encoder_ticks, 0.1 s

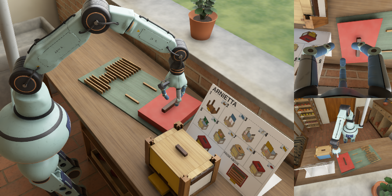R joints 14 41 79 0 55 -94, 569 -150 200, -1 -2 -100, 17 98 -2, 51, tips 0 -33 146, 29 17 147, -29 16 146. Torso joints 315. Base. Camera 81 -1082 1131, 27 70 -66, 93 -36 0
2210,2514,2952,2049,2675,975,51,0,-33,146,29,17,147,-29,16,146,315,0,0,2048

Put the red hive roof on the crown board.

2179,2519,2949,2053,2670,895,50,0,-33,146,29,16,147,-29,16,146,315,0,0,2048
